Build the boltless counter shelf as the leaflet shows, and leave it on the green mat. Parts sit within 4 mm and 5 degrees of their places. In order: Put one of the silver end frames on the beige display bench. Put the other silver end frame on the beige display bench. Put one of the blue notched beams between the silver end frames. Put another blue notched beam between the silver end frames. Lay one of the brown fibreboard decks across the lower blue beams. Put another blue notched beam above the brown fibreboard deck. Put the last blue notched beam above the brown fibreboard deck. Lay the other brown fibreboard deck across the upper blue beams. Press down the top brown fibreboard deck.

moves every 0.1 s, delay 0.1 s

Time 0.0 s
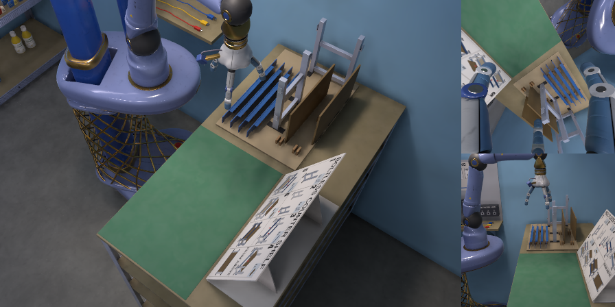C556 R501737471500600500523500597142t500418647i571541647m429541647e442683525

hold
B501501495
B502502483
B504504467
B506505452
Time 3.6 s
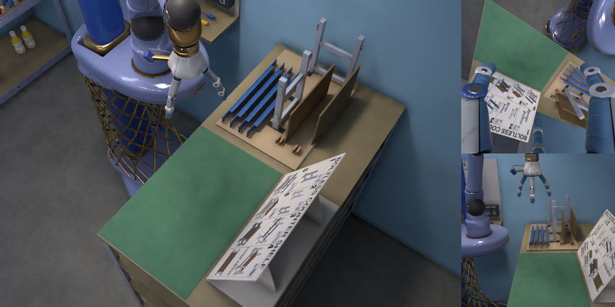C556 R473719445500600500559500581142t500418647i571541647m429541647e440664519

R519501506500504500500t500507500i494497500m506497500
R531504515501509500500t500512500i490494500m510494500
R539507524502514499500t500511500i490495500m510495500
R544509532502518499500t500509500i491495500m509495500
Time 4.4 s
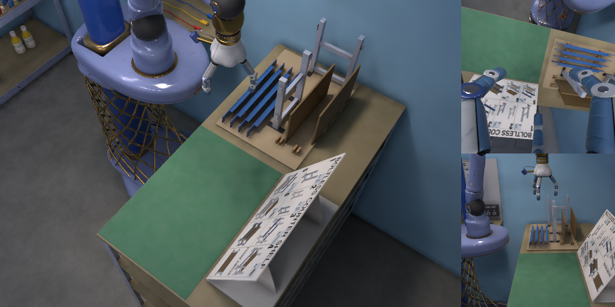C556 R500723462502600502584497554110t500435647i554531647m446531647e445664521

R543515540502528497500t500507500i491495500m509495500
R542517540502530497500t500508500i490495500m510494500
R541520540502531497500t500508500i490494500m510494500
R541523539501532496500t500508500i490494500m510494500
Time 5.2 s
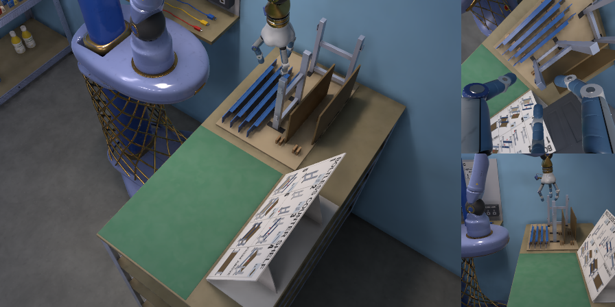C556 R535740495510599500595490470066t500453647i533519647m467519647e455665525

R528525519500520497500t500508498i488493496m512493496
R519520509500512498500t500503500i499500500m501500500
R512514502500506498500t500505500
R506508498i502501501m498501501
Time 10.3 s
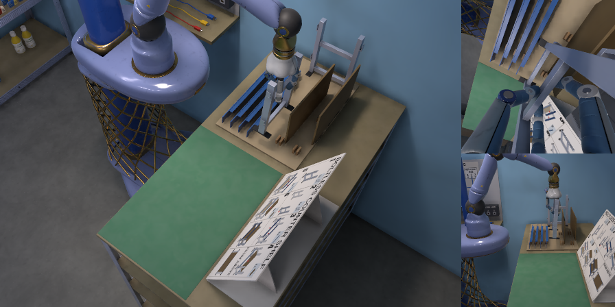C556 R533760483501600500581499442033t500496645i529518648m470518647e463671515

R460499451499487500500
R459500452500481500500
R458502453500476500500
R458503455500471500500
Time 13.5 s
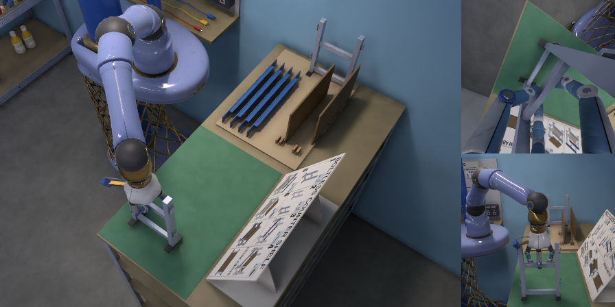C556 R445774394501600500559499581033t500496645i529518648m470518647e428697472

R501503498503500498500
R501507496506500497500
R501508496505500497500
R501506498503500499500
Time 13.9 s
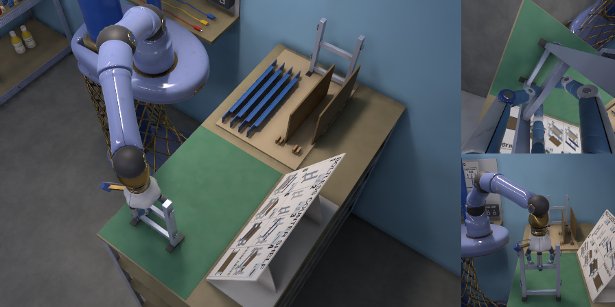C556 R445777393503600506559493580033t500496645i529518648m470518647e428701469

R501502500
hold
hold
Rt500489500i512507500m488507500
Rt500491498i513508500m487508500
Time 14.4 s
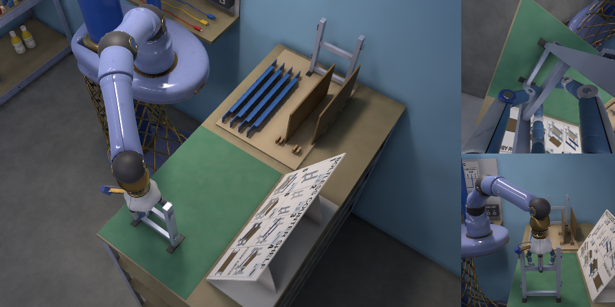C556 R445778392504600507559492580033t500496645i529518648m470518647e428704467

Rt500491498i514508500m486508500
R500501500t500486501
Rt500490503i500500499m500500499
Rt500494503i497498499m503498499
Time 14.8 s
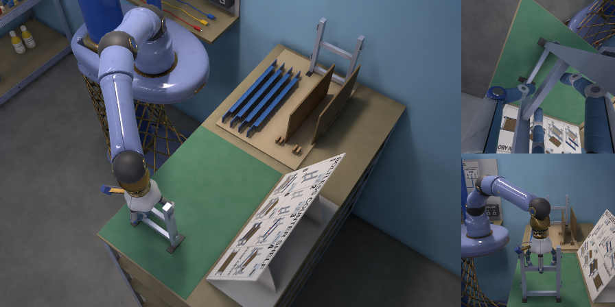C556 R445778392504600507559492580060t500484643i542525648m457525647e428704467

Rt500500502
Ri498498500m503498500
hold
Ri499499500m501499500
hold
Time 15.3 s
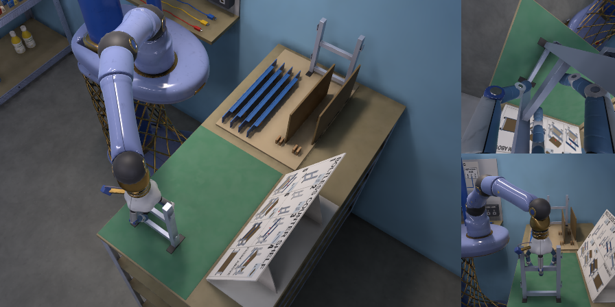C556 R445778392504600507559492580058t500479646i539523647m461523647e428705467

hold
R501490501
R502480503
R507475507
R514477512
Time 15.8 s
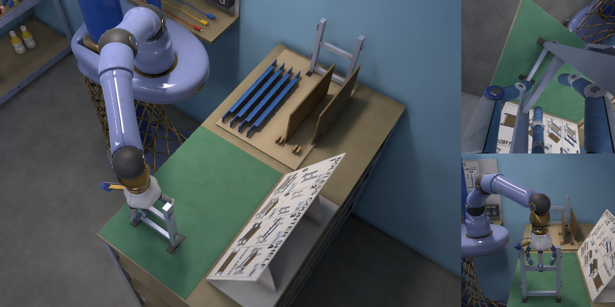C556 R446773393504600507559492580058t500479646i539523647m461523646e429703468

R526481523500500499500
R536485533
R543488540
R546490541
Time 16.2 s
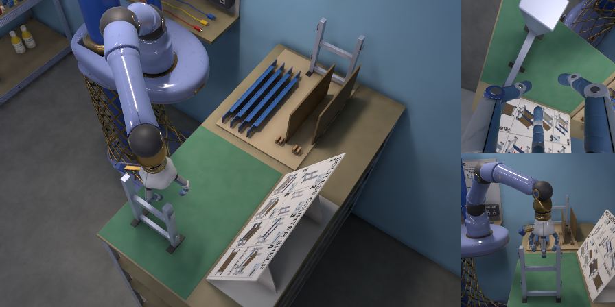C556 R458766404504600506559492580058t500479646i539523647m461523646e431692475

R546491542e510477524
R545492543
R545492543501500499500
R546493543
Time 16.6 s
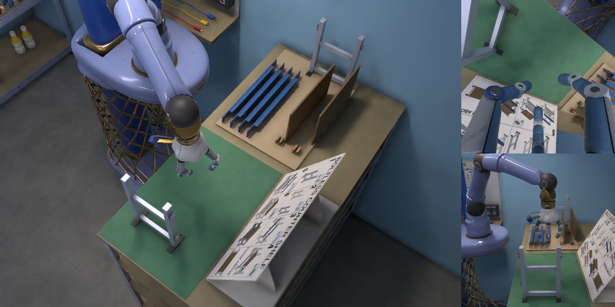C556 R477762421504600506559492580058t500479646i539523647m461523646e436682485

R546493543500500499500
R546493542
R546493542
R546494542
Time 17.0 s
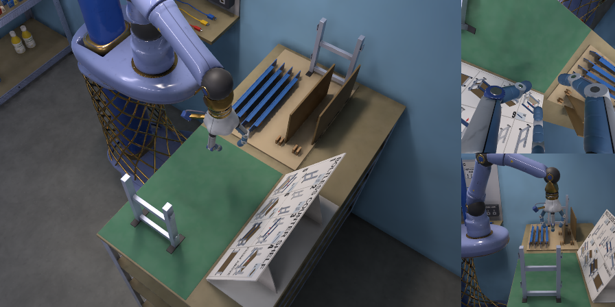C556 R497759439505600505559492580058t500479646i539523647m461523646e442675494

R546494542
R545493543500500499500
R545493543
R545494542
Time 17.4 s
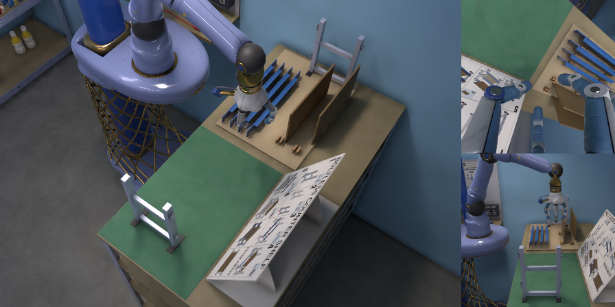C556 R516757457506600505559492580058t500479646i539523647m461523646e449673500

R546494542
R546494542500500499500
R545494543
R544494543
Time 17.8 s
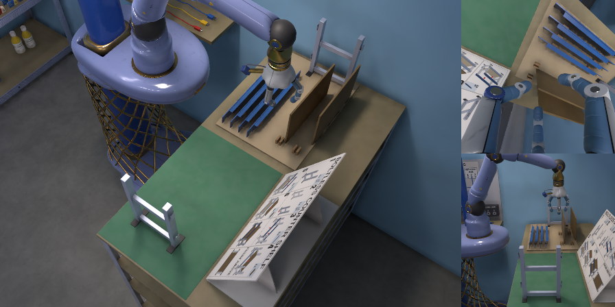C556 R535754474506600505559493580058t500479646i539523647m461523646e458674504

R544494544
R544494544
R544494544
R543494545
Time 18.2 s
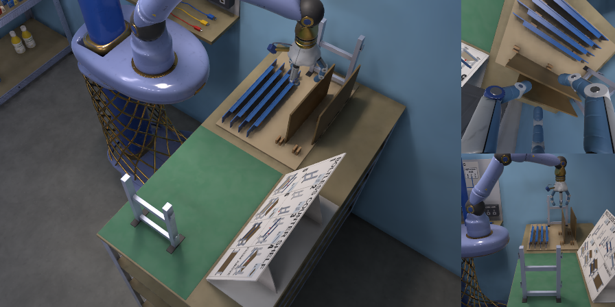C556 R554752492506600505559492580058t500479646i539523647m461523646e470677507

R542495546499500499500
R541495547
R539496548
R537497550500500498500
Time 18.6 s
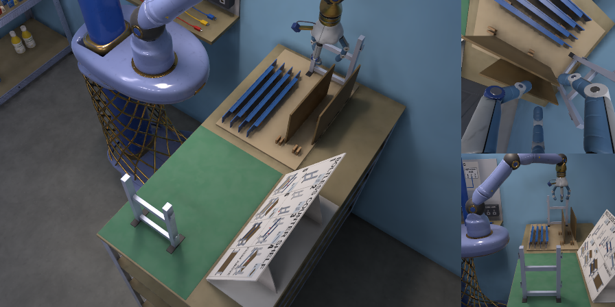C556 R572749512506600504559493580058t500479646i539523647m461523646e485684513

R532499553499500497500
R527501554498500496500
R521504549498500495500
R516506541498500496500e511508518
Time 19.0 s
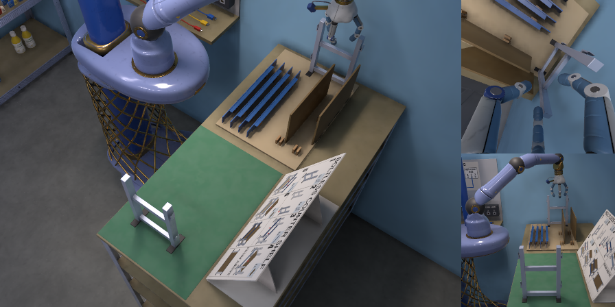C556 R585749534510600502559493580058t500479646i539523647m461523646e497692524

R512509527498500496500e508507511
R510510514e505505507
R506507506500500498500e502502503
hold
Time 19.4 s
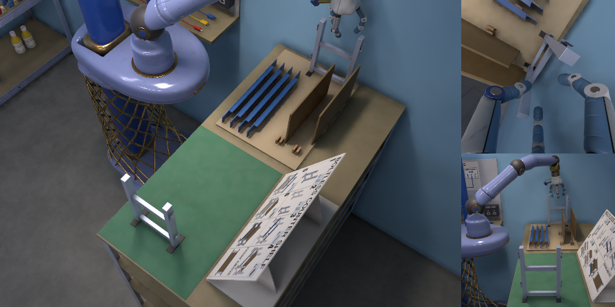C556 R590753544514599500559492580058t500479646i539523647m461523646e501695530

hold
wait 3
R500500499
R500500498
hold
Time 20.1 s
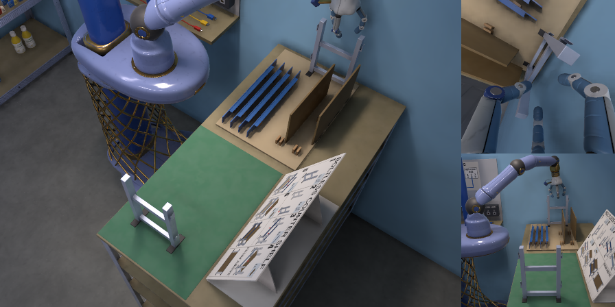C556 R590753544514599500559491580058t500479646i539523647m461523646e501695530

hold
hold
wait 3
R500509501499500505500
R500519502499500510500
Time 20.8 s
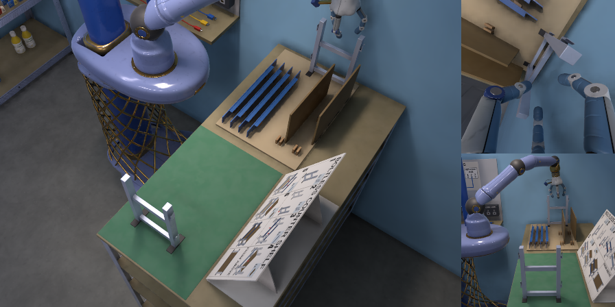C556 R590754543514599500559492580058t500479646i539523647m461523646e501695530

R501532503500500510500
R501538502500500507500
R499535500500500504500
R498529499
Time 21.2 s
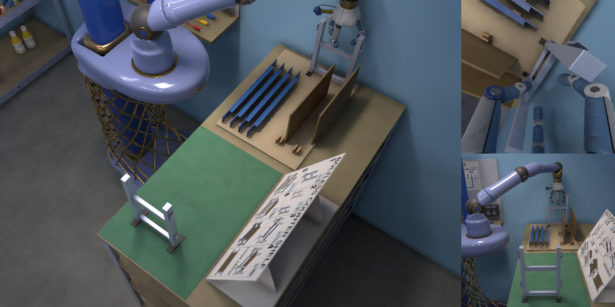C556 R590767544501600500559500581058t500479646i539523647m461523646e508706533

R498521497
R498515497
R499508498
hold
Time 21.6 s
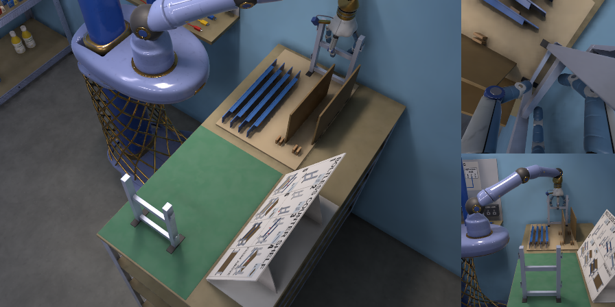C556 R589776543500600500559500581058t500479646i539523647m461523646e509708531

hold
hold
Rt500508500i492495500m509494500
Rt500515498i490494500
Rt500516497
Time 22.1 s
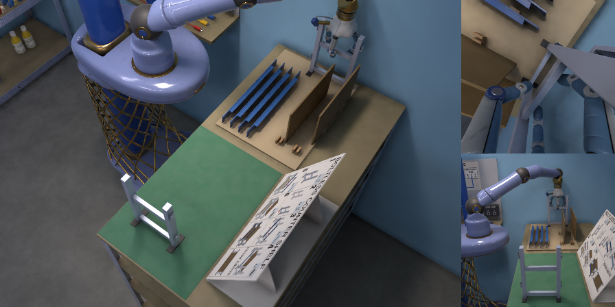C556 R589776543501600500559500581051t500483646i536521647m464520647e509708531

Rt500513496m504498500
Rt500510497m503499500
Rt500514494m504498500
Rt500517492i498497499m505496499
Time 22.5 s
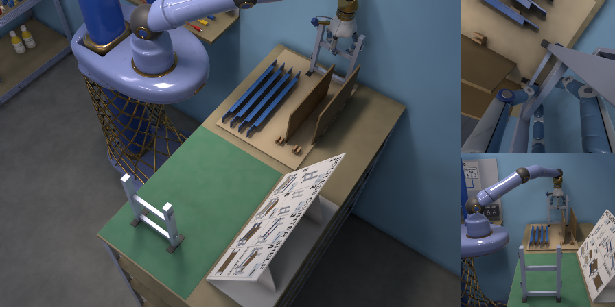C556 R589776543501600500559500581035t500495645i530519647m469519647e509707531

Rt500517491i497495499m506493499
Rt500516490i496491498m506488498
Rt500514490i495486497m506483497
Rt500513490i495482496m506481496
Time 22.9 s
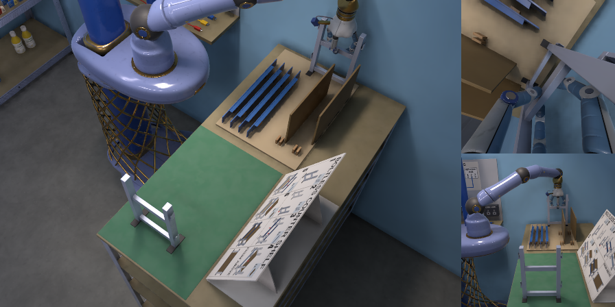C556 R589775543501600500559500581034t500499644i530521647m471522647e509707531

hold
R499498501
R496491503
R490481506
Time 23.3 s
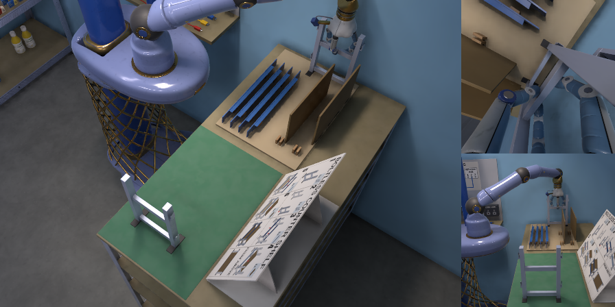C556 R589775543501600500559500581033t500496645i530518647m470518647e509707531

R478470512501500499500
R465463516t500506496i499499500m500498499
R456460510501500499500t500508494i498498500
R452462500502500499500t500510493i498497500m501496498
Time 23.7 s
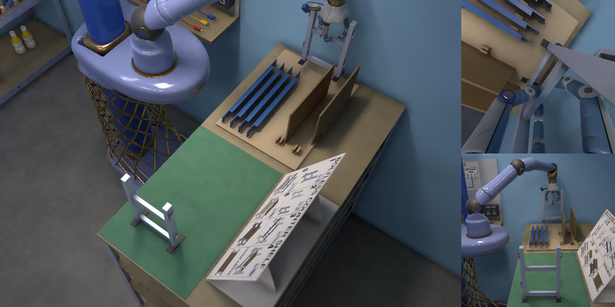C556 R579764549502600500559499581034t500495645i530519647m470519647e501695530

R452469482t500512492i497494499m502493497
R454475467t500512492i497490498m503491497
R456480458t500513493i497487497m503488497
R457483454
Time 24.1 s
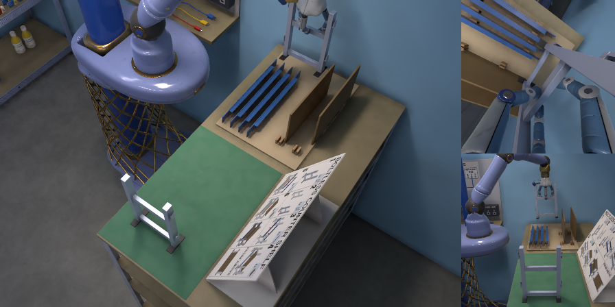C556 R559752540504600502559496580034t500497643i530520647m470519646e481677525

R458484452
R459486451t500504497i499496499m501496501
R459490450t500506497i499494499m502495502
R459495450t500508496i499492498m503493502
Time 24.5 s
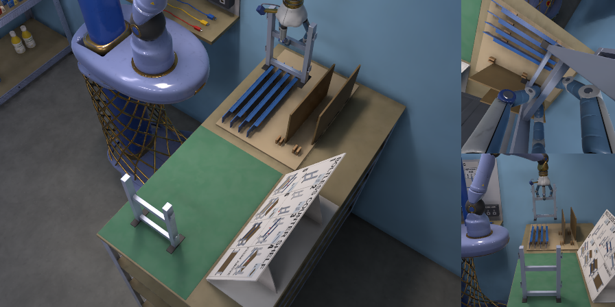C556 R542747521503600502559496580034t500496644i530519647m470519647e462668524

R460501449t500510495i498491498m504491501
R460506449t500513493i498490497m504489498
R461511450t500515492i497489498m504488496
R461514451
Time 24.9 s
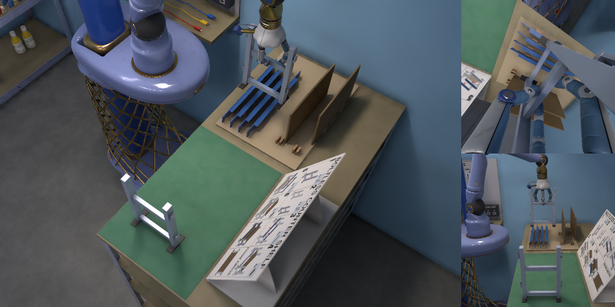C556 R525749500503600502559496580033t500495645i530517646m471518649e451664526

R463517452
R463520452t500507495i499499500m500498497
R464522453t500509492i498499500m499498497
R464523454t500511490i497498500m498497497
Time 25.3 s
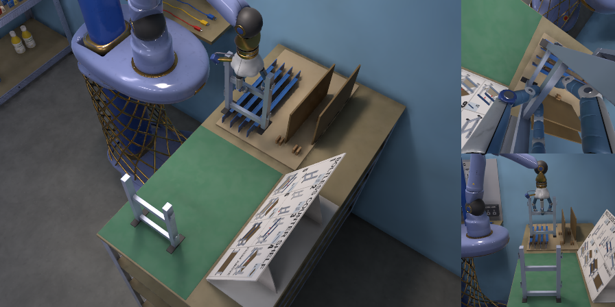C556 R509757480503600503559496580034t500496645i530519647m470519647e447664523

R465524455t500512490i497494499m499494497
R466525456t500512492i497490498m501491498e494508474
R470523461500500500500t500512495i498486497m503488500e494509473
R475521467
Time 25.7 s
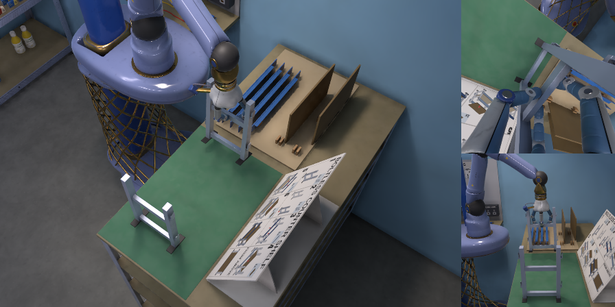C556 R495768461503600503559496580034t500498642i529521647m469520645e445666514

R484517478
R490513487499501499500t500503498i500497499m502497500
R495506494t500505496i500495499m503495499
Rt500507495i500494498m504493498
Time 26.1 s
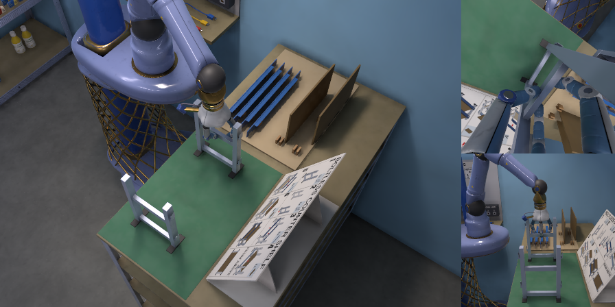C556 R488775453504600503560495580035t500495645i530519647m470519647e444669506

Rt500510494i499492498m504491497
Rt500512494i498490498m504490497
Rt500514493i498489499m504489497
hold
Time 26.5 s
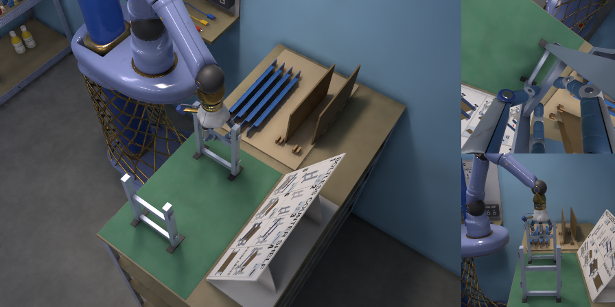C556 R488775453504600503560496580034t500495645i530518646m471518646e444669506

hold
R500498501
hold
hold
hold
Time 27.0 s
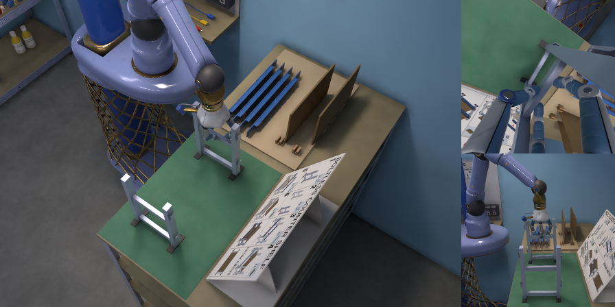C556 R488775453504600502560496580033t500495645i530518647m471518646e444669506

hold
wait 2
R502499500501500502500
R503500500502500503500
R503501500502500502500
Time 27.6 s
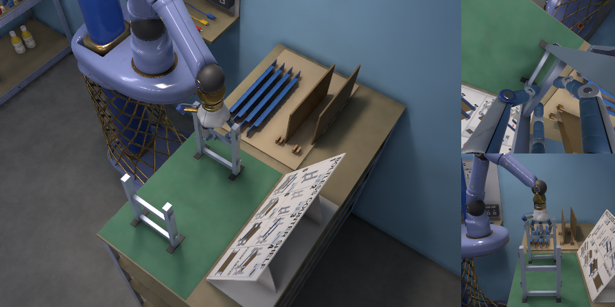C556 R488775453503600503560496580033t500495645i530518647m471518646e444669505

R501502500
hold
hold
Rt500495501i509505500m490505500
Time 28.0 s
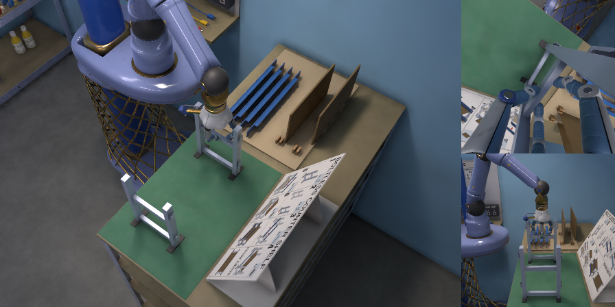C556 R489776453501600505560496580033t500495645i530518647m471518646e445670504

Rt500490503i518510502m482510502
Rt500486503i518510501m482510501
R500501500t500491503i518510500m482510500
Rt500501500i518511498m482510498
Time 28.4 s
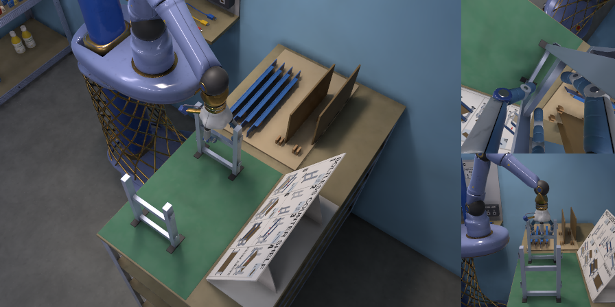C556 R489776453501600505560496580064t500485648i546526649m455527648e445670504

Rt500506499i515509498
Rt500506498i509505498m490505499
Rm496502500
hold
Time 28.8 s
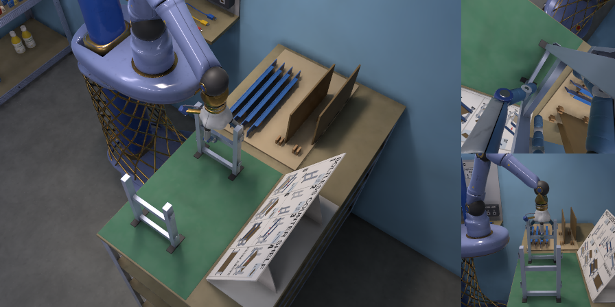C556 R489776453501600505560496580086t500489647i561535647m439536647e445670504

Rt500501500
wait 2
R501491501
R502482503
R503478507500503501500
R504481512500507501500
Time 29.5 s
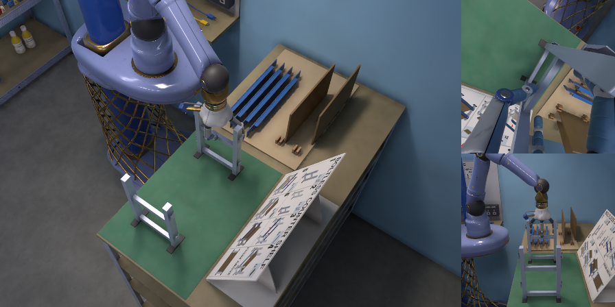C556 R489772453501600504560496580085t500490647i562535646m439536647e445669506

R509492524500514500500
R512504537500522500500
R515513547500528501500
R516517552500531501500
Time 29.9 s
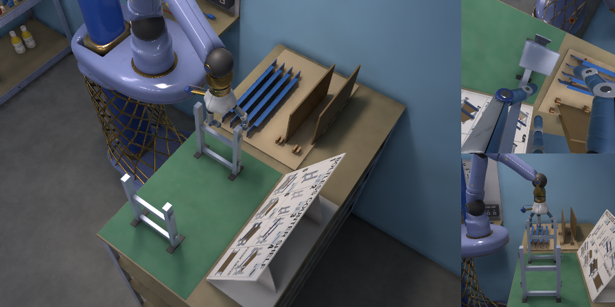C556 R493769463502600504575497566085t500490647i562535646m439536647e445666514

R517519554500532501500
R518520554500533500500
R518522554500533500500
R517523553500533501500
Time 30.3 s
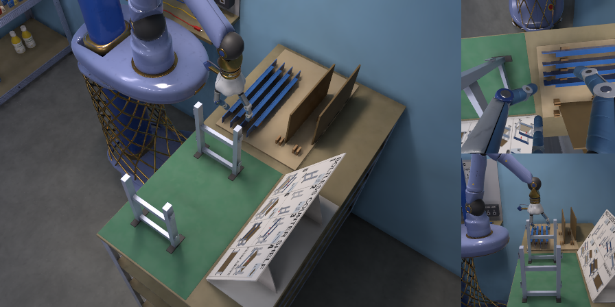C556 R500777485501600502596498526085t500490647i562535646m439536647e448664522

R517523553500533501500
R517522553500532501500
R516521553500531500500
R515520551500529500500
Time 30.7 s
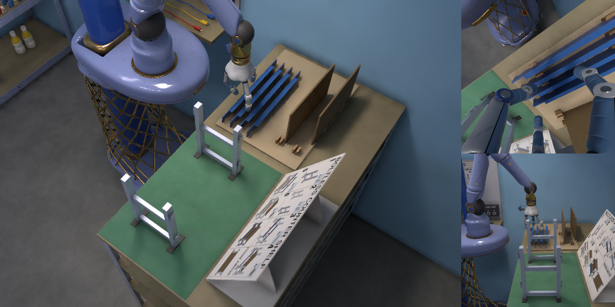C556 R508786507500600500598500480085t500490647i562535646m439536647e454665525

R513519544500525500500
R511517535501520500500
R508515523501513500500
R506512513501507500500
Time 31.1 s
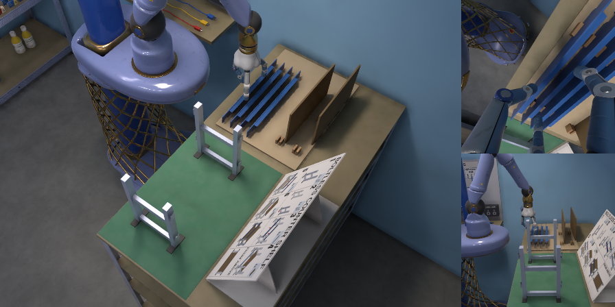C556 R513795526500600499584500446085t500490647i562535646m439536647e464668528

R503507505
hold
hold
hold
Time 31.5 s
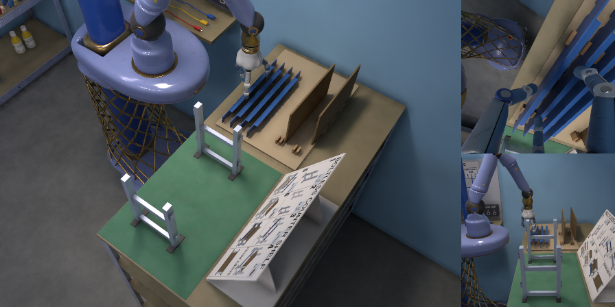C556 R515798529499600500581501441085t500490647i562535646m439536647e468669528

hold
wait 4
R500505500500500499500
R500511499
R500514499
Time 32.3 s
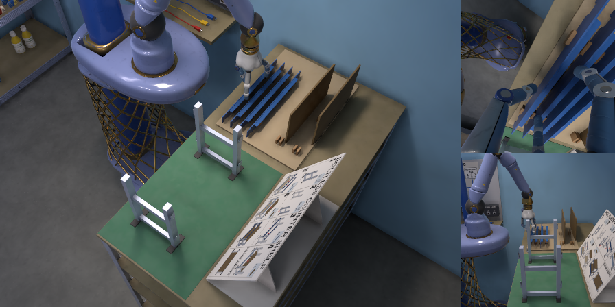C556 R515799529500600500581500441085t500490647i562535646m439536647e468669528

R500514500
R499513501499500499500
R498512501
R497510501
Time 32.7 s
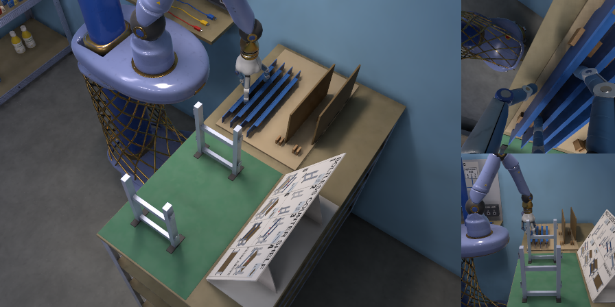C556 R515805529501600499581499441085t500490647i562535646m439536647e473672527

R497509502
hold
hold
R499500500m500499500
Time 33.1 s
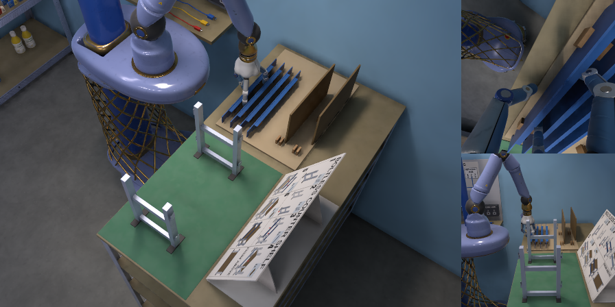C556 R514808529501600499581499441086t500490647i562536646m439536647e476673528

Rm500498500
Rt500511495i499500501
Rt500525482m499497499
Rt500523483
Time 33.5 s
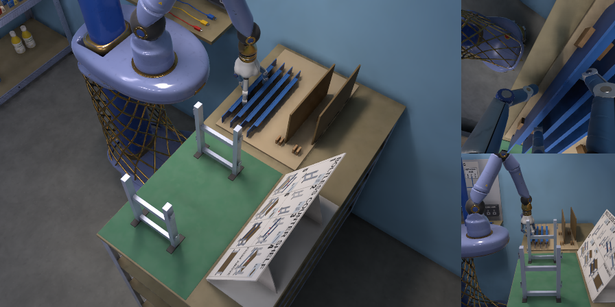C556 R514808529501600499581499441082t500496644i562536647m439536647e476673528

hold
Rt500508493i500499500
Rt500509492i500497499m500498501
Ri500496499m500498502
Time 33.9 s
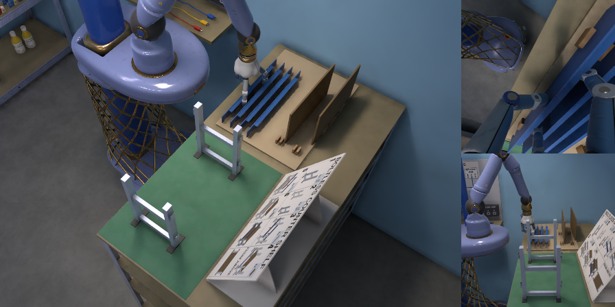C556 R514808529501600499581499441087t500511633i561537647m438536646e476673528

Rt500508493i500494499m501497503
R501499500500500500500i501493500m502495503
Ri501492501m504492503
hold
